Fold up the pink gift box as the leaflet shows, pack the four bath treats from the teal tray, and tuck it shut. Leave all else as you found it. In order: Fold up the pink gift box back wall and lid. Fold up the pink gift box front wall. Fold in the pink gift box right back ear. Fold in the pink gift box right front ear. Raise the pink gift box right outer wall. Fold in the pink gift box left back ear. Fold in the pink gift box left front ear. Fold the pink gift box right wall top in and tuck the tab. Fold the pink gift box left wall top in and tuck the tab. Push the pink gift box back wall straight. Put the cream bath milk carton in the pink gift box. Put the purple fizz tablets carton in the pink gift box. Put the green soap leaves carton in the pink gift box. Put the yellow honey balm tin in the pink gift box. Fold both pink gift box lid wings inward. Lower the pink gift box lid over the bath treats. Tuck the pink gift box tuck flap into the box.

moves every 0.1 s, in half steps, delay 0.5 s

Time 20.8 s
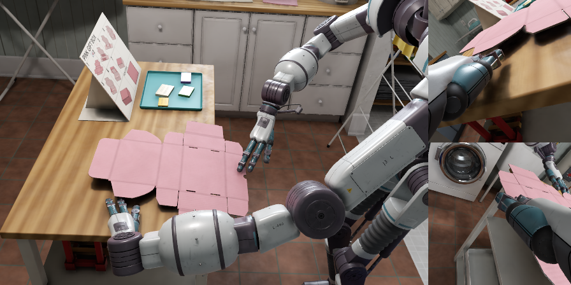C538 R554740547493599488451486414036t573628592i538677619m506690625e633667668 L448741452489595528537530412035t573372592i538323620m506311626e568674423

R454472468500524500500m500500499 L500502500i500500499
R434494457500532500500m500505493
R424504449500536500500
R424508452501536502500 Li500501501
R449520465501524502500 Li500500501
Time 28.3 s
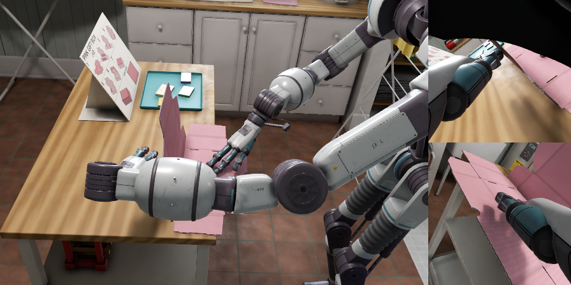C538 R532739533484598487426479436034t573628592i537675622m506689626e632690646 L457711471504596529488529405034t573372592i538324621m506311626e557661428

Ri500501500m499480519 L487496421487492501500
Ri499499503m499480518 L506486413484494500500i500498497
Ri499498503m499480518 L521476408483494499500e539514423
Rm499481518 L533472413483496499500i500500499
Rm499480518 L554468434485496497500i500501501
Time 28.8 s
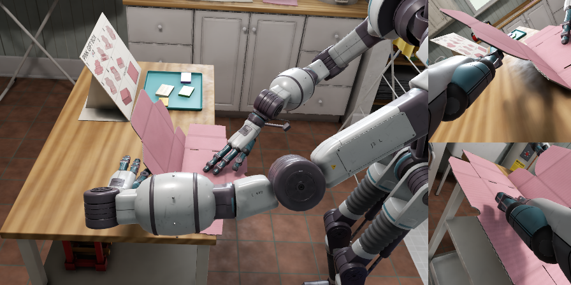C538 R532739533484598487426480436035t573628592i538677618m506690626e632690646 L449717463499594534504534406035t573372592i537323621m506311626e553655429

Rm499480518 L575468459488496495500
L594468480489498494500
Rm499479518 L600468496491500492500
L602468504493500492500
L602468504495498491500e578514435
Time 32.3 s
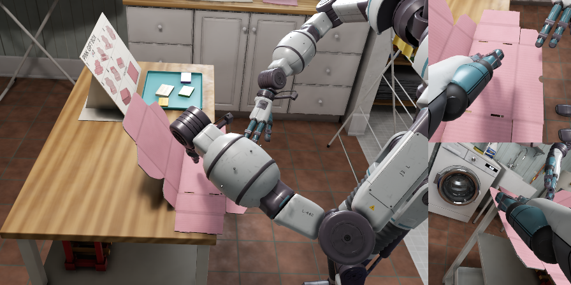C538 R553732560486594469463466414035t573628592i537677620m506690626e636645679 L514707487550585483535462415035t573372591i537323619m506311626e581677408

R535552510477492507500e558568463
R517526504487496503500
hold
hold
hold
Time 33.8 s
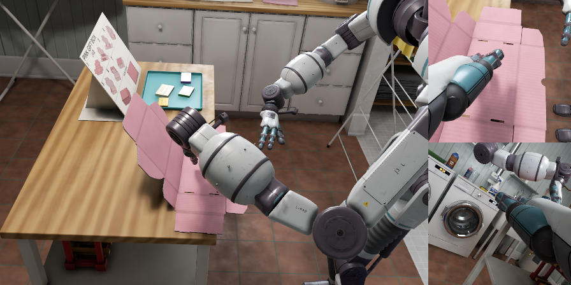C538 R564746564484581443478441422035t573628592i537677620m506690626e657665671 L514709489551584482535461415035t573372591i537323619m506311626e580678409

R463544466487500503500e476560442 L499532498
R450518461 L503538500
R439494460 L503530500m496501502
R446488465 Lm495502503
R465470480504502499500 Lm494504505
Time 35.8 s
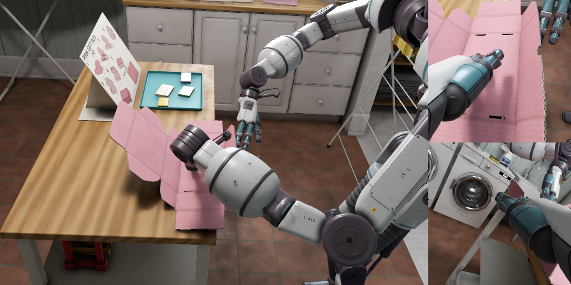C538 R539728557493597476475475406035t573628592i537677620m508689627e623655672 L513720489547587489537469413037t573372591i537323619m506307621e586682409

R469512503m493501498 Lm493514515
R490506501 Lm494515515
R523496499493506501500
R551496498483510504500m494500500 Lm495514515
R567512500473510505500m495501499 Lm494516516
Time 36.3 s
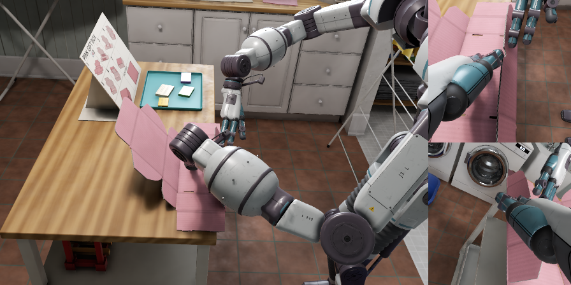C538 R525724558499600498479498402036t573628592i537677620m508691624e607657664 L513720490547587488536468413037t573372591i537323619m504307622e585682409

R564530503467506508500m497500500 Lm495516516
R549544502465504509500m499500501
R537552497464502507500 Lm495517516
R530556492467502508500m501498503 Lm496517516
R526560491468502509500m503498503 Lm496517517
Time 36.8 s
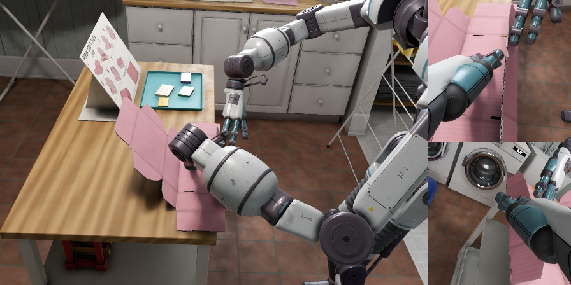C538 R533724557496599488475487404036t573628592i537677620m503692623e616655669 L513720490547587488537468413037t573372591i537323619m505308623e585682409

R526560491470500508500m504498502 Lm495518517
R525556489471500506500 Lm495518517
R513536494483502504500 Lm495519518
R503516497
R497504500
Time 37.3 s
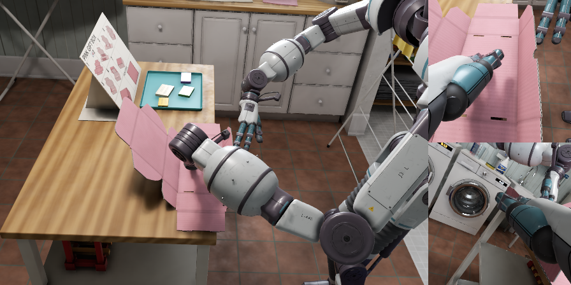C538 R543736555488590458476456413036t573628592i537677620m503690625e634663670 L513720490547587488537468413036t573372591i537323619m506309624e585682409

Lm496518517
hold
hold
R497500500
hold
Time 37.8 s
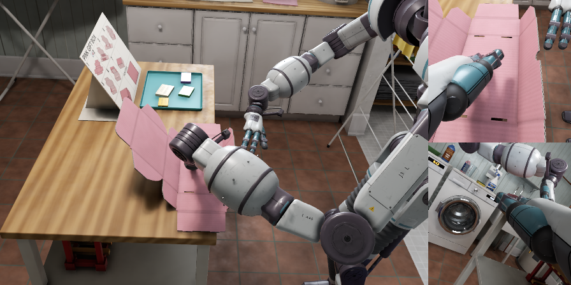C538 R547743553485583446478444420035t573628592i537677620m506689626e643673664 L513720490547587488537468413035t573372591i537323619m506310625e585682409

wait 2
R500478534510496499500e486452533
R502456570520494496500
R501444587524494495500 Lm495518517
R505448583525492492500
R504444581525492492500 Lm494517516
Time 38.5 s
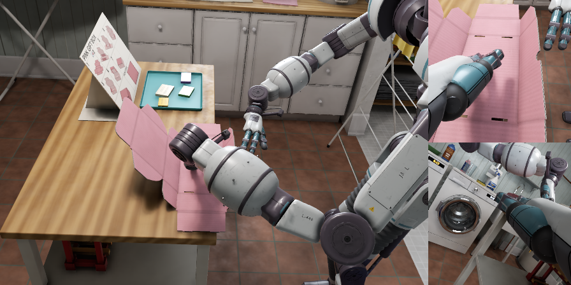C538 R547743553485583447477445420035t573628592i537677620m506689626e643673664 L513720490547588488537468413035t573372591i537323619m507310626e585682409

R501444581525492492500
R493444580526492493500 Lm494517516
R479444579524492495500
R451450569524492495500e471466506
R426460559522492494500e454500492
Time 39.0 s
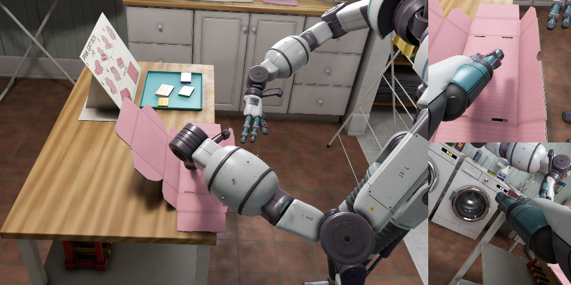C538 R548731572491592463480462410035t573628592i537677620m506689626e639648679 L513720490547588488538468413035t573372591i537323619m507311626e585682409

R410466552520492496500
R406470547520492496500
R399474540520492496500 Lm494516515
R395484528519492497500
R390502513516492500500
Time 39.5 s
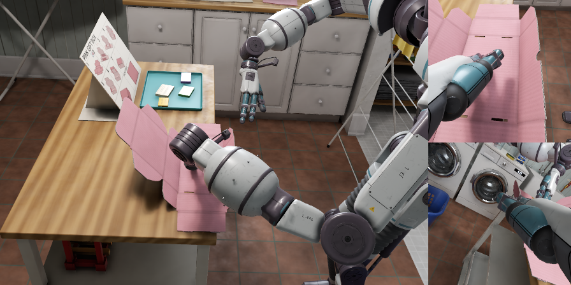C538 R542717593497599484486484402035t573628592i537677620m506689626e634635683 L513720490547587488538468413035t573372591i537323619m506311626e585682409

R388514499513494499500
R388520494511494501500e400534436
R387522492511494501500e400524433
R387522492511494501500e400518428
R390528487511494501500e401514422 Lm494516514
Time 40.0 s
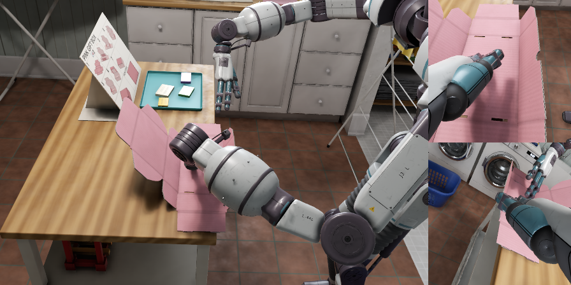C538 R517711605500600500493500400035t573628592i537677620m506689626e614646673 L513720490547588488537468413035t573372591i537323619m506311626e585682409

R397530476510496502500
R409538460508496501500
R432548440 Lm494515514
R457548429
R498524443
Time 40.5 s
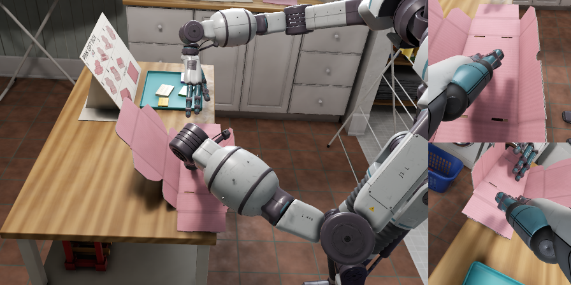C538 R488716605501600509499509400035t573628592i537677620m506689626e587653654 L513720490547588488537468413035t573372591i537323619m506311626e585682409

R535492464
R553474475
R556476473i501501499
R552478465e530496535
R546480458
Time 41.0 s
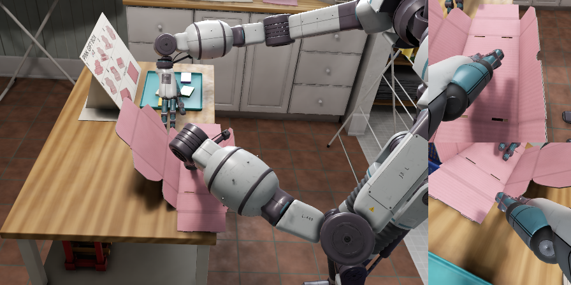C538 R470726593502599513501513401035t573628592i537677620m506689626e572657638 L513720490547588488537469413035t573372591i537323619m507311626e585682409

R535484449
R527490442i502501498
R520502438499502498500i501500499
R510514433500504500500
R490524440500504500500i499500500m500504495 Lm495514514
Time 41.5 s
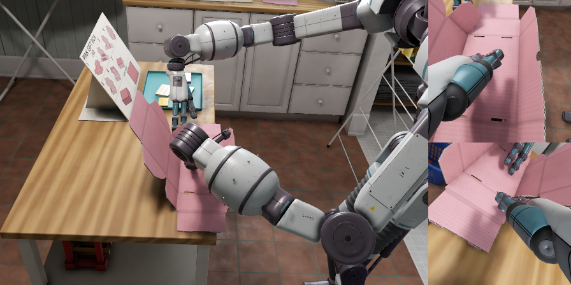C538 R484719585500599514500514401035t573628592i537677620m506689626e582656648 L513720490547587488537468413035t573372591i537323619m506311626e585682409

R477528449
R481522472i499500501m500502497 Lm495514514
Rm499501499
R498502501
Lm493513513
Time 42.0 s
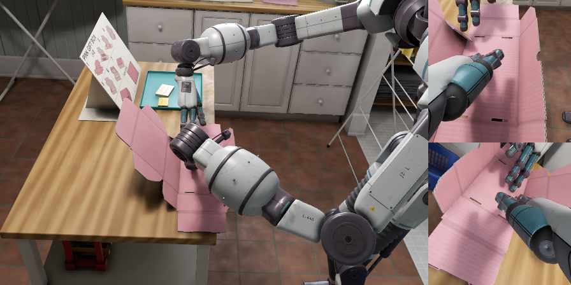C538 R490719569500599514498514401035t573628592i538677619m507689627e581660644 L513720490547588489538468413035t573372591i537323619m506311626e585682409

R498500507m499499502
R500488543500498500500 Lm494512512
R508476583500494500500m499498503
R524478604m499499501e541468562 Lm493512511
R542490604m500499501
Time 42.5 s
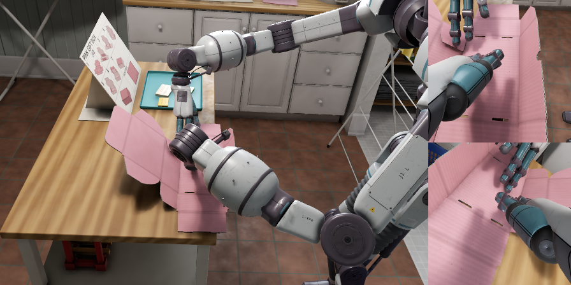C538 R487722564500599514498514401036t573628592i537677620m507692623e579661640 L513720489547588488538468413035t573372591i537323619m507311627e585682409

R551498599
R557502591 Lm494512511
R574502570
R592502548500498497500
R603504533 Lm493512512
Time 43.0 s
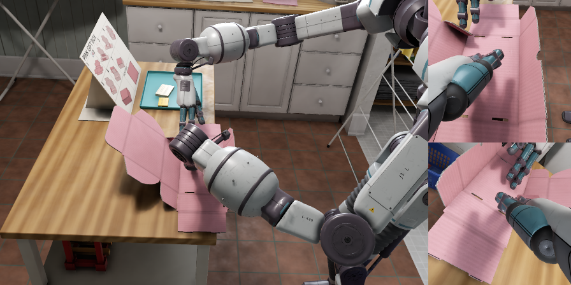C538 R491718581499599514500514401036t573628592i537677620m506690625e587656653 L513720489547587488537468413035t573372591i537323619m507311627e585682409

R605504523e581456557
R602510502
R588518479
R557526453
R520526440
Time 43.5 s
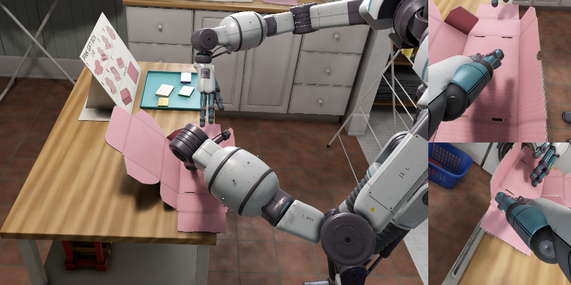C538 R511718600499599514501514401035t573628592i537677620m506690626e609649670 L513720489547588489537468413035t573372591i537323619m506311626e585682409

R478514450 Lm494512512
R448498474499498498500
R435490483500494500500
R435490480502490499500
R437488473503488500500 Lm494512511
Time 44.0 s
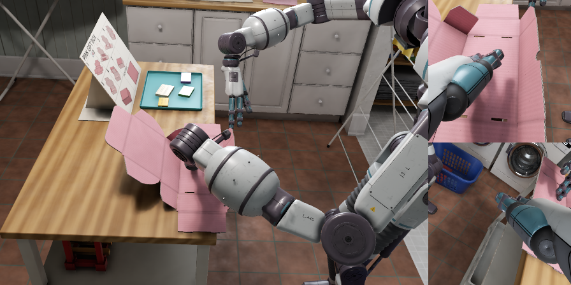C538 R533722596499599514501514401035t573628592i537677620m506690626e619646675 L513720489547587488537468413035t573372591i537323619m506310626e585682409

R440488465506486500500
R444488456507482502500m497500499e431512454
R448490452507480502500
R454494447508478501500m497501498
R463498442508476501500
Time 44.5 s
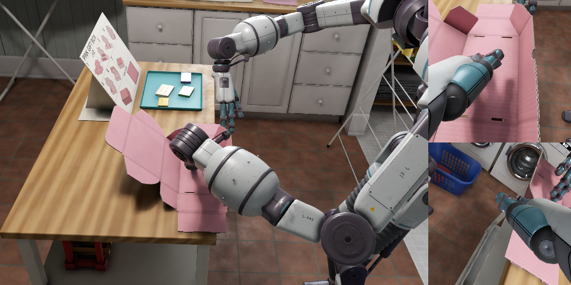C538 R520721588499599514507514401035t573628592i537677620m508689626e605653666 L513720489547587488537468413035t573372591i537323619m506311626e585682409

R472500437507476502500m499502498
R481504435507474502500 Lm494512512
R492512433504474502500
R502514445501478502500m501500500
R510510499497500500500
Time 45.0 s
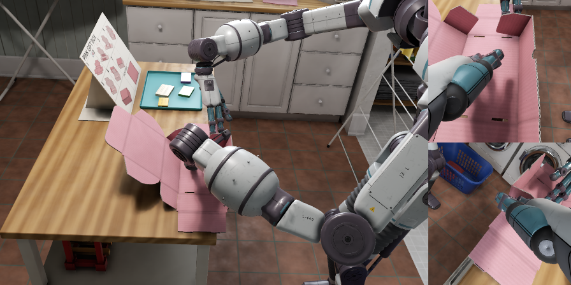C538 R507718576495598519525520405035t573628592i537677620m506688627e587657652 L513720489547588488537468413035t573372591i537323619m506311626e585682409

R512498556492522497500i501501499 Lm494512512
R515494588489534496500
R517498593486534496500i501500499e570480572
R521504591483532496500
R522508592482532497500
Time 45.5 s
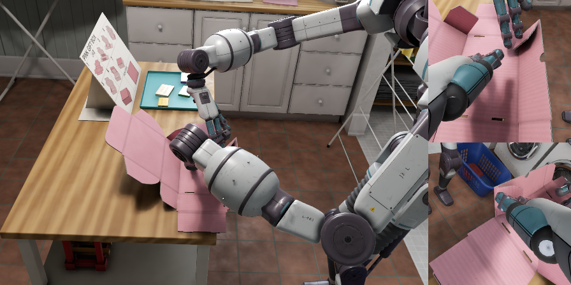C538 R504719561489597521544524413035t573628592i537677620m505690625e580660643 L513720489547587488537468413035t573372591i537323619m507310625e585682409

R526510591479530497500i499500500
R524510585482528497500i500500501
R515508553489518499500
R503504519
hold
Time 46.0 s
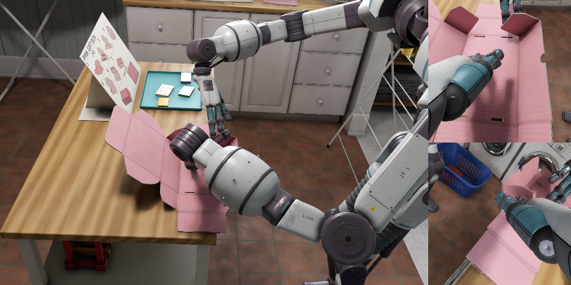C538 R509719583498599511517511402035t573628592i538677619m506690625e599655661 L513720489547587488538468413035t573372591i537323619m506311626e585682409

hold
hold
hold
R523524502484506500500
R547544502470512502500
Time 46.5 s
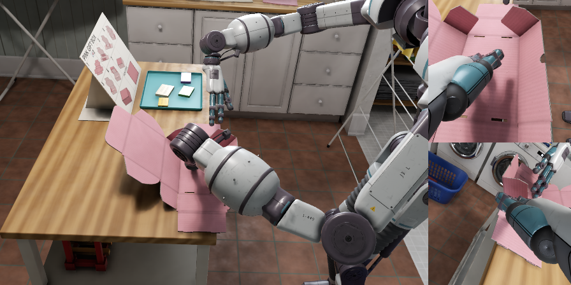C538 R514720597500600500501500400035t573628592i538677620m506690625e610652669 L513720489547587488538468413035t573372591i537323619m506311626e585682409

R561554503466514506500 Lm493512512
R558550500466514506500e579506521
R556550497464516505500e573512514
R553550494464516505500e571522505
R553552488466514506500
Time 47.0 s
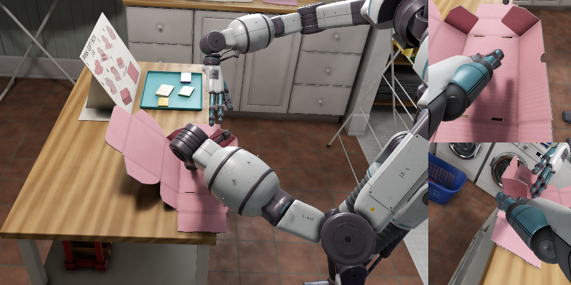C538 R517723596500600493498493400035t573628592i538677620m506690625e617653671 L513720489547587488537468413035t573372591i537323619m507311626e585682409

R552550484466514506500 Lm493511511
R551552482464514505500
R544556478466514506500
R528570465470512505500e542582448
R509582458474508504500e515590432
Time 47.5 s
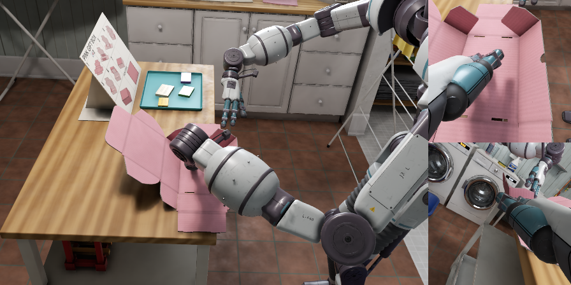C538 R532736594492592462486461409035t573628592i538677620m506690625e636658673 L513720489547588488537468413035t573372591i537323619m506311626e585682409

R482580458481504503500e485584428
R461564465490500504500e463566436
R446538478496500501500e451542455 Lm494512511
R438508493e449518475
R446480502504500499500
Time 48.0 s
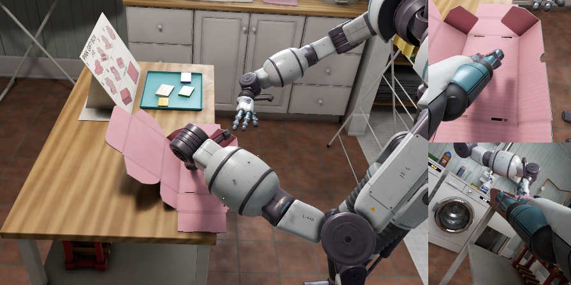C538 R542750587481576438478435427035t573628592i538677620m506690625e649677662 L513720489547587488537468413035t573372591i537323619m506310626e585682409

R464462505509500498500
R479446510513500497500m500500501
R486438515515500495500 Lm494512512
R479436516517496496500m500501499e482440550 Lm494512512
R468440512519492494500m500502498
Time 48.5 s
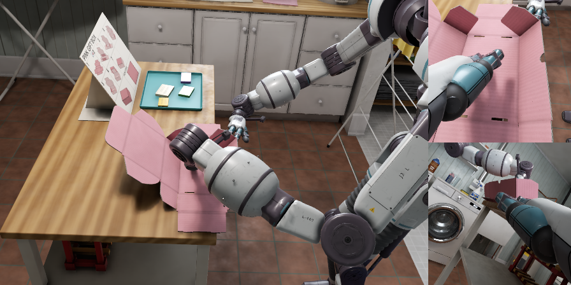C538 R530760580479570432479429433035t573628592i538677620m506690625e638687651 L513720489547587488537468413035t573372591i537323619m506311626e585682409

R456448501517486496500m499502498 Lm494512512
R449456486515482495500m499503496
R451454474519486494500
R459450464526494493500
R472450461532500494500m499505494
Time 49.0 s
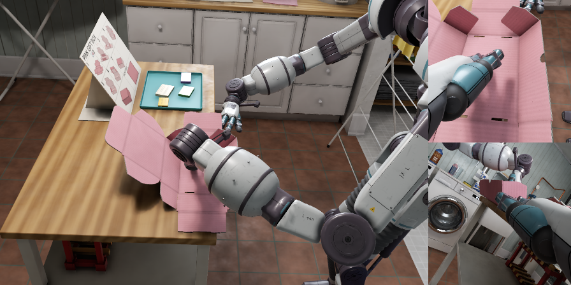C538 R524745584483580443478440423034t573628592i538677620m507686630e633674662 L513720489547587488537468413035t573372591i537323619m506310625e585682409

R482454458534500494500m499505494e448444516
R490462458534500494500
R493468464530498495500
R489474499510494496500
R479474537490490501500 Lm494511512
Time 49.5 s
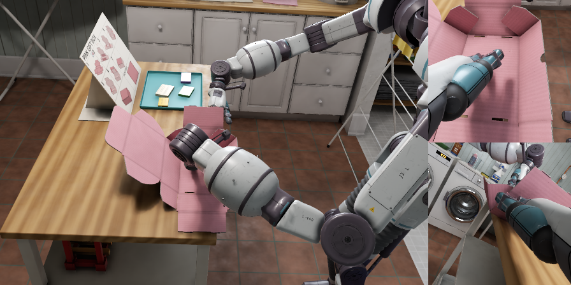C538 R513733579493591459484458411034t573628592i538677620m507688628e617665664 L513720489547587488537468413035t573372591i537323619m506311626e585682409

R478484567483490502500
R483494581484494500500m501500500
R488498587487498501500 Lm493510510
R489496589m500498502e512486514 Lm493510510
R490474586504498499500m500498503e504466520
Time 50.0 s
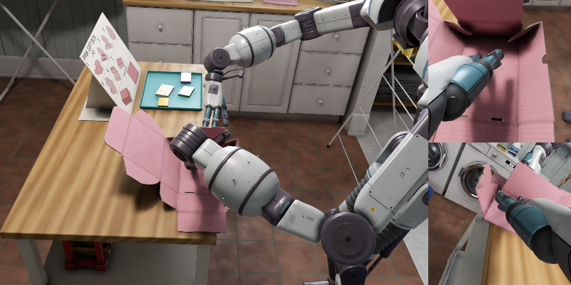C538 R511723574497598479486478403036t573628592i538677620m506691623e609657665 L513720489547587488537468413035t573372591i537323619m506310625e585682409

R489446579514498498500e500450527
R493424559524500497500e496438530 Lm493510510
R498414534532502494500e494434527 Lm493510509
R500406503536504495500
R502406477537506494500
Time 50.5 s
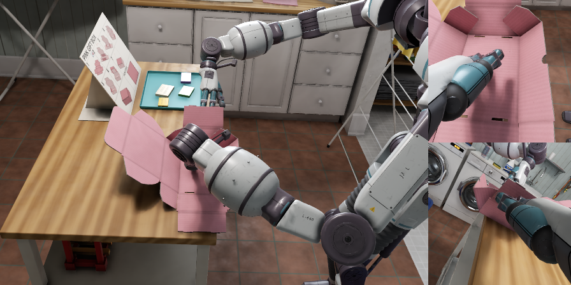C538 R508720596496595468490468406036t573628592i538677620m506691624e612654669 L513720489547587488537468413035t573372591i537323619m506310626e585682409

R504408462537506494500 Lm494511510
R503412461534506494500
R499446474520504496500 Lm494512511
R498482491507502499500 Lm494513512
hold
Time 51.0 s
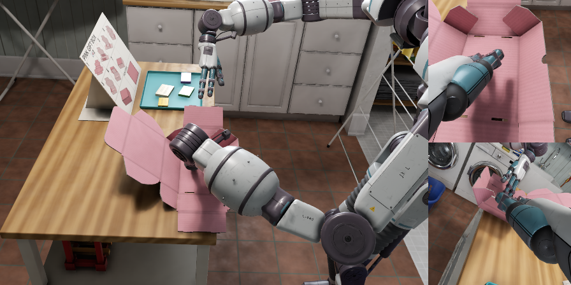C538 R507698606499600494488493401035t573628592i538677620m506690626e610638675 L513720489547587488537468413035t573372591i537323619m506310625e585682409

R498504504499500498500 Lm493511512
hold
Lm494511512
Rt512491505i497494506m500490509 Lm494512512
R497502500t527463523i491480519m499447529
